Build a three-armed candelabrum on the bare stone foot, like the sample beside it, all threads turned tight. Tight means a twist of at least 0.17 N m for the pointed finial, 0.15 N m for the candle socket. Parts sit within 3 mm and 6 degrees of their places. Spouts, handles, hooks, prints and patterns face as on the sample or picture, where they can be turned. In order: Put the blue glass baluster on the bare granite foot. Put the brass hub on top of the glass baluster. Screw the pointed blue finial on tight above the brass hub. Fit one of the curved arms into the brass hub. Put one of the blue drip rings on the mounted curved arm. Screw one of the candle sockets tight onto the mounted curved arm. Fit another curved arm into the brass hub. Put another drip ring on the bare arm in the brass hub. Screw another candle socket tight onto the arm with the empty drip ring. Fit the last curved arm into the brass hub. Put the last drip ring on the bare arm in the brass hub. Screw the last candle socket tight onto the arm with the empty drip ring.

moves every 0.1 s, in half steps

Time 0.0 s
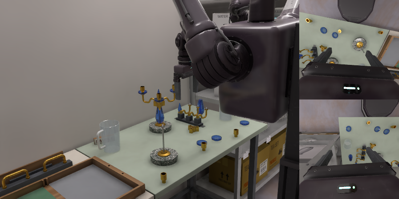C517 R603574636500600500434500425110e651488579 L532589554500600500434500425110e516476488

R501498496 L501498496
hold
R501498496499502502500
R503500497499504502500 L499500497
R508502496499506504500
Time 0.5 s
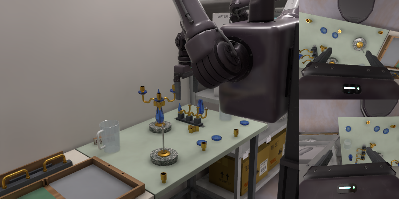C517 R604574636499600499433499425110e651488579 L532589554500600500434500425110e516476488

R511502493498508506500
R512504491497512508500
R512506491495514509500
R512508491495514509500
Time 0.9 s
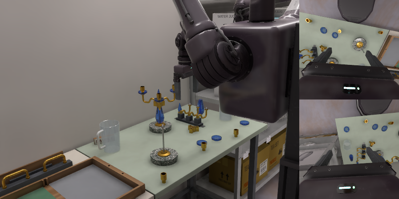C517 R606576635494600497428494430110e656491578 L532589554500600500434500425110e516476488

R512512489494516511500
R509516486492518512500e531536502
R505518485489518513500e530542506
R502520482488518515500e528542505
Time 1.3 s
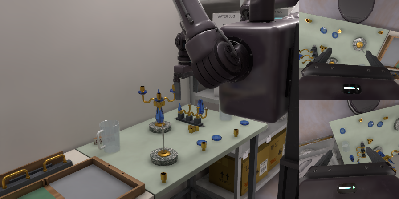C517 R608580633483598492420482443110e663499577 L532589554500600500434500425110e516477488

R496522480487518514500e528544505
R489526477484516516500e525550509
R481528474484516516500e519554511
R471526473482514515500e516556514
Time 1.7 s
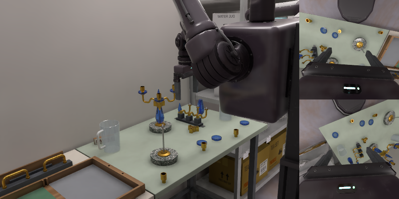C517 R606585629472595485417468455110e669509578 L532589554500600500434500425110e516477488

R464524470481512517500e511560518
R456524468480510514500e505558521
R449522465478506514500e497560527
R443518463479504512500e493554527
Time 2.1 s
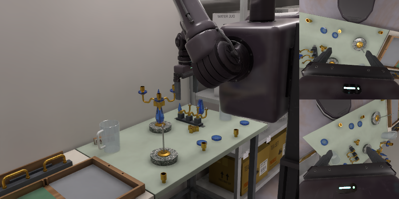C517 R597591623459587474418452468110e671522582 L532589554500600500434500425110e516477488

R438512464482502511500e488552528
R435506462482500509500e476548532
R431500461481498506500e470544538
R433496460483496505500e464538536
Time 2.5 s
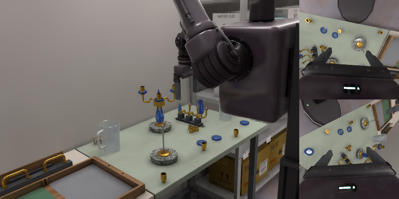C517 R583593615453579461422442477110e666532589 L532589554500600500434500425110e516476488

R435490461487492502500
R437486461487492500500
R441486463491492497500
R446482466496490494500e452506534
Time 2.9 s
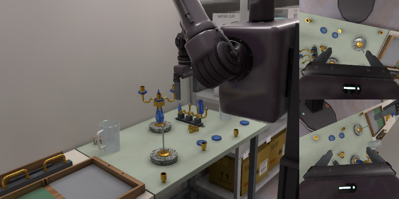C517 R567591606456574449423440479110e658537596 L532589554500600500434500425110e516476488

R452482473500488494500e448490533 Le500502506
R459488479505486493500e450480529
R465492486512484491500e448474527
R472496495516484491500e448470522
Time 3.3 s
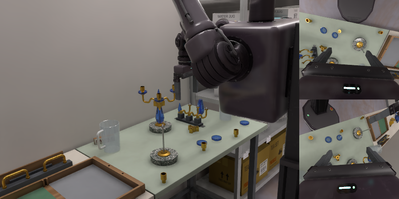C517 R557589602466578448422446469110e647533602 L532589554500600500434500425110e516477488

R479498505520482492500e454462518
R487502514524480491500e455458514
R491502525528482493500e457458508
R498500531529482491500e465456505
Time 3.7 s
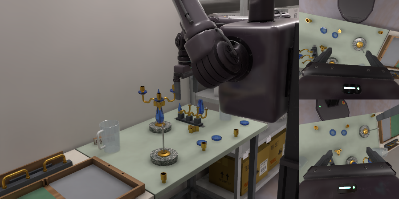C517 R554589606478589459425458449110e638524605 L532589554500600500434500425110e516476488

R504498537529482491500e466454501
R507494541529484491500e469454498
R510490544527488490500e472456495
R513486543525490490500e475458491
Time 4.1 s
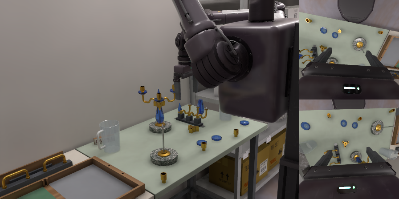C517 R555589616489597477429476433110e632514605 L532589554500600500434500425110e516476488

R513484541524490491500e480462491
R515482537522492493500e484464490
R516480533520494492500e486470491
R514482528515496493500e486474491
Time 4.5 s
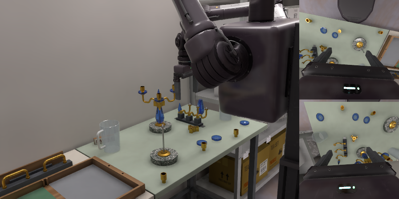C517 R558586624496599491432490427110e629507602 L532589554500600500434500425110e516476488

R511486523513496494500e488478492
R509488516510496497500e491484495
R506490508505498498500
R503494503
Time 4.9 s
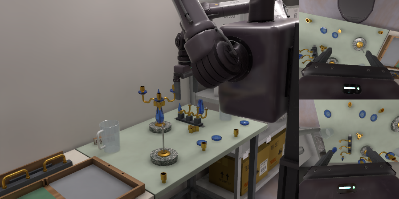C517 R560582629500600499435499424110e628503601 L532589554500600500434500425110e516476488

hold
hold
hold
hold
R500498494
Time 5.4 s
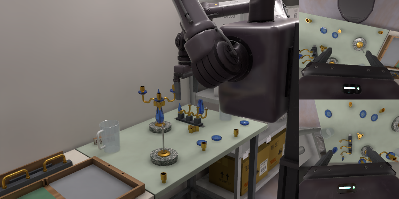C517 R560582630500600499434500424110e628503601 L532589554500600500434500425110e516476488

R501496492
hold
hold
R501512509502500501460 L484496484500488500500
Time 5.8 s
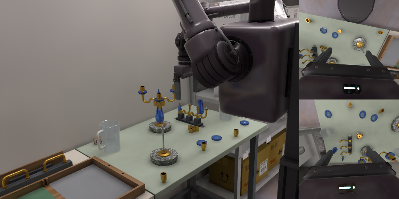C517 R560582629500600499434500424110e628503601 L532589554500600500434500425110e516476488

R502528526502500501460 L465496467500474500500
R501546545500500500460 L443494451502458501500
R500560559 L424492438500446500500
R503570571502500501460 L413490427500438500500e435506431
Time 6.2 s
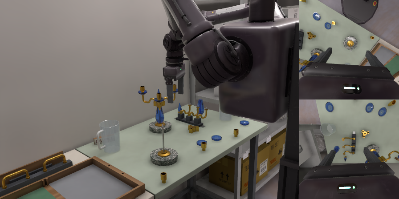C517 R561594641500600499435500424085e624507603 L517587542500600500466500406110e507475478

R505576578502500501469e458550523 L409490422500432500500e419522421
R504578580e451566525 L407492419500430500500e407542415
R504580580e444568521 L407492419500430500500e410556411
R503574575e440568515 L407492419498432499500e425560410
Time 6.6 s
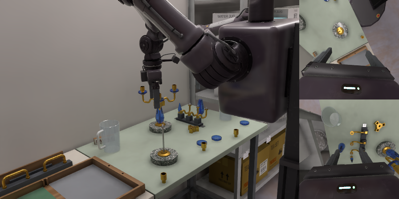C517 R562612659500600499434500424062e614519608 L496586525501600501519501402110e488483457

R504568567e432564508 L406492418497432501500e439566413
R504556556e432560502 L406490418499430502500e462556415
R503544546e431560497 L406490418499430502500
R503530528 L405488420499430502500
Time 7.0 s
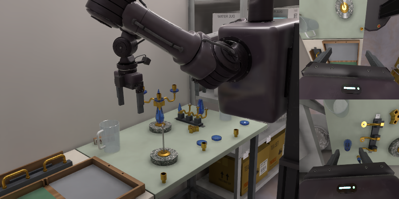C517 R562625672500600499434499424062e600532609 L475584508500600501567500426110e479495436

R502518518 L407490421497432501500
R502508507 L408490423497434501500
R500500500 L415488428499438502500
L430486440499446502500
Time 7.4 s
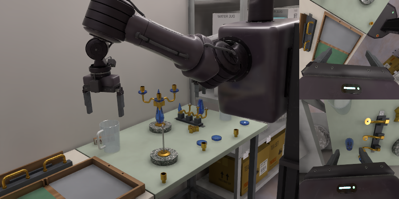C517 R562626674500600500435500424062e595536608 L456582492501600500594499466110e479502423

L444482453499456502500e505504487
L462480470499470502500e507492498
L479482482499482502500e505488504
L490490492499492502500
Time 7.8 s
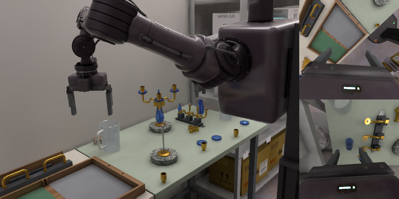C517 R562626674500600500435500424062e595536608 L448579486500600500599500486110e481503419

hold
L501500498500500500500
hold
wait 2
R504498495 L503498497
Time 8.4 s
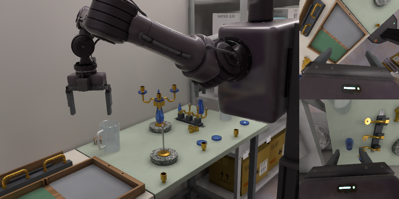C517 R562626674500600500435500424062e595536608 L448579486500600500599500487110e481502419

hold
R504498495 L503498497
R504498495
hold
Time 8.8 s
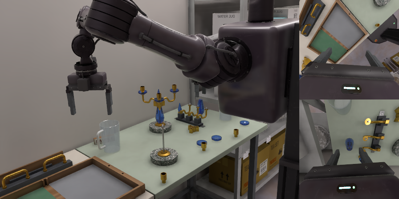C517 R562626674500600500434500424062e595536608 L448578486500600500599500486110e481502419

hold
R501516496
R499534496
R499544496
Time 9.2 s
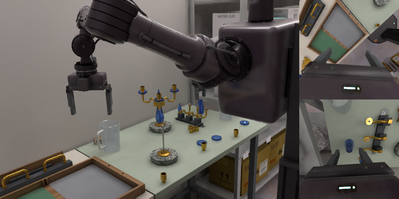C517 R562632674500600500434500424062e594539607 L448578486500600500599500486110e481502419

R501544496
R502544494
R504542495
R501534496
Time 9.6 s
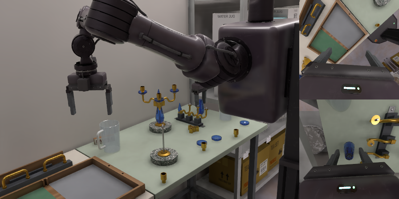C517 R562642674500600500434500424062e590547605 L448578486500600500599500486110e481502419

R501524496
R502510494
R504500495
R504498495
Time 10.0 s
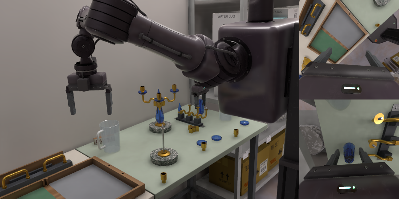C517 R562644674500600500435500424062e588550604 L448578486500600500599500486110e481502419

hold
hold
R502498494501500498474
hold
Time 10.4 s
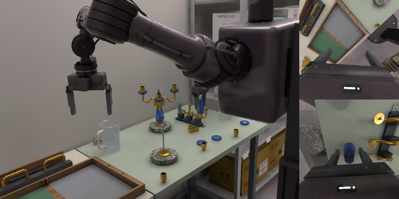C517 R562644674501600500435500424062e588551604 L448578486500600500599500486110e481502419

hold
R504496495
hold
hold
R504494495
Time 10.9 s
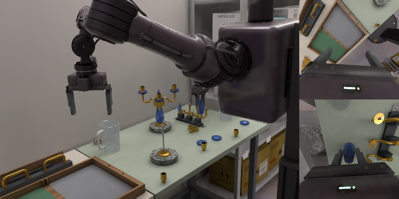C517 R562644674501600500435500424041e588551604 L448578486500600500599500486110e481502419

R504478495
R501456492501500503490e524460517
R496434482501496503500e543438521
R492416468500492500500e547430518
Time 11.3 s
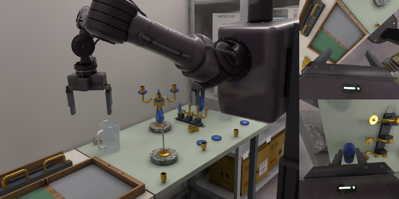C517 R561637673500600501435501424041e594542607 L448578486500600500599500486110e481502419

R484406448500486500500e551428511
R475408432500484500500e551434505 Le497496509
R463432413498484499500e542450500
R458460394498482499500e532474499
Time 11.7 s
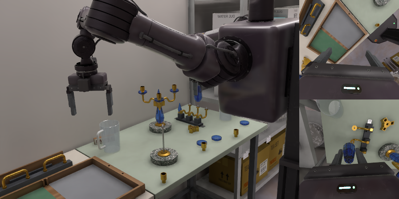C517 R556619659500600501444501417041e608527609 L449579485500600500599500486110e481503419

R452468390500482500500e520480498
R453478386498484499500e501486498
R450480387497484501500e488488498
R450480387498484499500e480490497
